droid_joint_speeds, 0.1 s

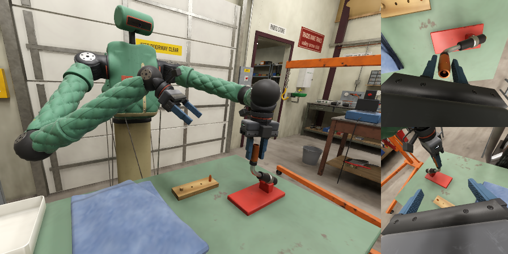R joints 51 20 -50 117 -141 74 22, 751 129 1157, 54 61 -58, 75 -66 1, 110. L joints 71 46 -69 89 -104 96 27, 872 312 1041, 1 0 -100, 23 97 0, 36. Torso joints 779. Camera 1272 -113 1276, -88 39 -26, 40 92 5

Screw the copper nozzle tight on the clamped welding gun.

[0.00, 0.00, 0.00, 0.00, 0.00, 0.00, 0.00, 0.00, -0.10, -0.03, 0.15, 0.01, -0.09, 0.08, 2.10, 0.67, 0.000]
